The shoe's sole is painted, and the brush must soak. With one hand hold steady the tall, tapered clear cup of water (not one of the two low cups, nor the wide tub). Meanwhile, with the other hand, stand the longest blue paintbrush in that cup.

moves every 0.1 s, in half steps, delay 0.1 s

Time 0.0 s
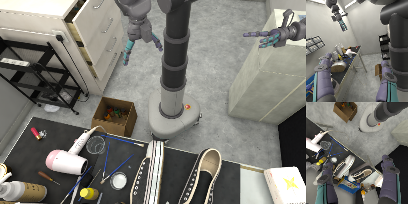C560 R488578333500600500586500551083t500450596i508549597m492549597e473487356 L571593360401507489493543590083t500550596i508451597m492451597e606542390

hold
R497504499499496503500t500504500i500496500m500496500
R492510497500488504500t500505500i500495500m500495500
R485520496500480509500
R480528494497474514500t500504500i500496500m500496500
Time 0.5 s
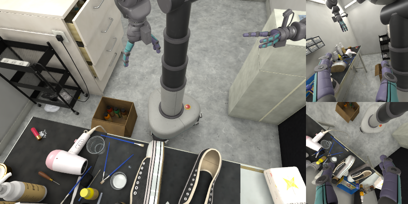C560 R487580333498600500583502556079t500454596i508545597m492545597e474487355 L571593360401507489493543590083t500550596i508451597m492451597e606542390

R478532490497468519500t500504500i500496500m500496500
R476534491497466519500i500498500m500498500
R476536491497466519500t500511502i500491502m500491502
R474536491497466519500t500499500i500499500m500499500
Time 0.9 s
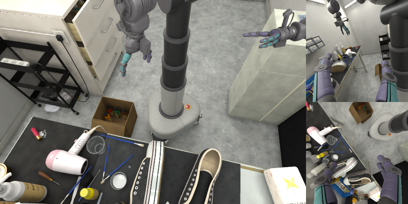C560 R482587331485599496567513573071t500458596i508541597m492541597e484490349 L571593360401507489493543590083t500550596i508451597m492451597e606542390

R476536491497466519500t500502500i500498500m500498500
R476534491496466517500t500516500i500487500m500487500
R476534491496466517500t500498499i500502499m500502499
R474536491495466519500t500496499
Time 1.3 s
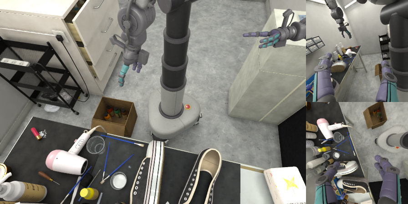C560 R477593329475596489547521586062t500463597i508537598m492537598e503500344 L571593360401507489493543590083t500550596i508451597m492451597e606542390

R474536491495464519500e583594497
R476536491496464517500e557588495
R474536491496466517500e541580493
R474536491497466519500e528580494
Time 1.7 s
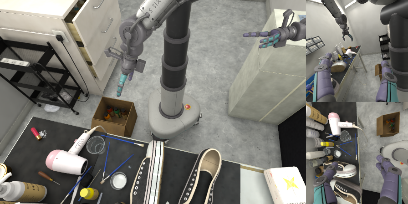C560 R471602326466591478517529594069t500460596i508540597m492540597e520519342 L571593360401507489493543590083t500550596i508451597m492451597e606542390

R474536491497466519500e520580496
R474534491497466519500e512576497
R474534491497466519500e505572496
R474536491497466519500e496570495
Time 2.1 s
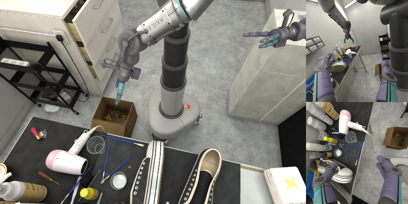C560 R466610324461586467488531594069t500459596i508540597m492540597e525536341 L571593360401507489493543590083t500550596i508451597m492451597e606542390

R474536491496466517500e491568495
R474536491497466519500e488564497
R473536492495466519500e483562496
R473536492497466519500e483568505
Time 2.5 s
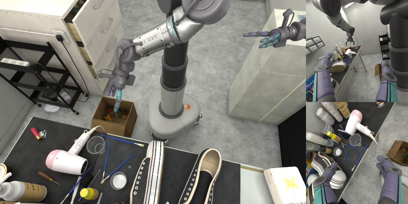C560 R460617322459579455461530587069t500459596i508540597m492540597e524550340 L571593360401507489493543590083t500550596i508451597m492451597e606542390

R474536491497466519500e486574517
R474536491497466519500e484574522
R474534491496466517500
R472534490496466517500
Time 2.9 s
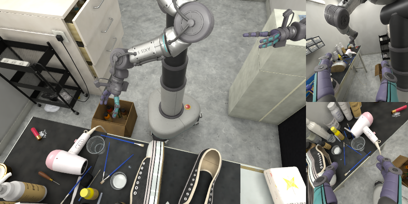C560 R455624320461573444439525575069t500459596i508540597m492540597e520565343 L571593360401507489493543590083t500550596i508451597m492451597e606542390

R472536490497466519500e472570536
R474536491497466519500
R475536493497464519500
R473536492497466519500
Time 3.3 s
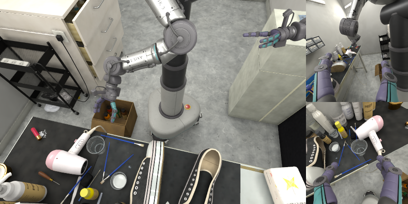C560 R449633318469567432417516554069t500459596i508540597m492540597e514579350 L571593360401507489493543590083t500550596i508451597m492451597e606542390

R474534490496468517500e456554539
R474532490496468517500e453556557
R477528492497472514500e453550564
R482524495497478512500e457538556
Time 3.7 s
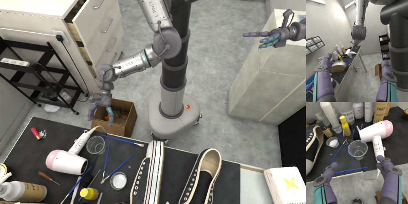C560 R444639315477562425406507535069t500459596i508540597m492540597e504591359 L571593360401507489493543590083t500550596i508451597m492451597e606542390

R488518497498484510500e465524541
R493510499499488507500e475514528
R496506500e487508514
Re493504505
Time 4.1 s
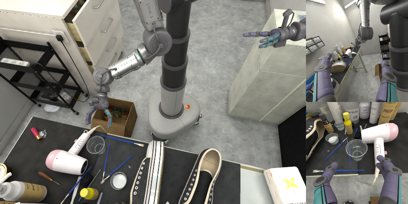C560 R442643315483559421402500521069t500459596i508540597m492540597e497597368 L571593360401507489493543590083t500550596i508451597m492451597e606542390

hold
hold
R499500498t500501500i500499500m500499500
R496510486
R493522473
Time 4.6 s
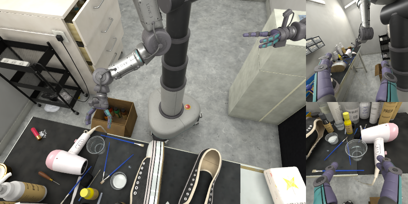C560 R441644314483559421402500521069t500459596i508540597m492540597e496597369 L571593360401507489493543590083t500550596i508451597m492451597e606542390

R490530461
R487532455
R487532455
R490528461
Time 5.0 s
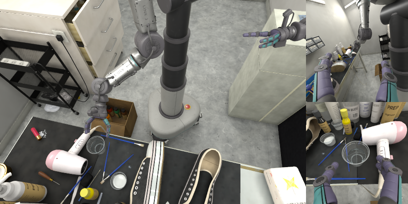C560 R439649307483559421402500521068t500460596i508539597m492539597e489598366 L571593360401507489493543590083t500550596i508451597m492451597e606542390

R494524470
R497518477
R497512484
R495508489
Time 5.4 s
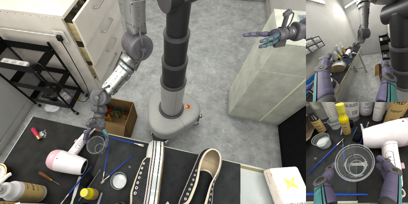C560 R438655300483559421402500521068t500460596i508539597m492539597e479599365 L571593360401507489493543590083t500550596i508451597m492451597e606542390

R498506494
R499502498
hold
Rt500501500i500498500m500498500
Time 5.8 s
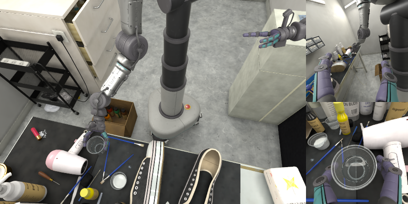C560 R437656298483559421402500521068t500460596i508539597m492539597e476599365 L571593360401507489493543590083t500550596i508451597m492451597e606542390

Rt500504500i500495500m500495500
hold
Ri500495500m500495500
Rt500502500i500495500m500495500
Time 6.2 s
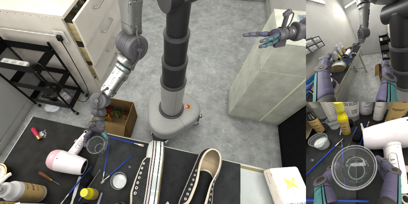C560 R437656298483559421402500521061t500463596i508535597m492535597e476598365 L571593360401507489493543590083t500550596i508451597m492451597e606542390

Rt500502500i500495500m500495500
Rt500503500i500495500m500495500
Rt500504500i500495500m500495500
Rt500504500i500495500m500495500
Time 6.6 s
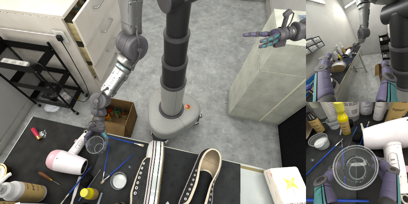C560 R437656298483559421402500521054t500465596i508530597m492530597e476598365 L571593360401507489493543590083t500550596i508451597m492451597e606542390

Rt500499500i500499500m500495500
Rt500504500i500497500m500497500
Rt500509500i500494500m500495500
Rt500510500
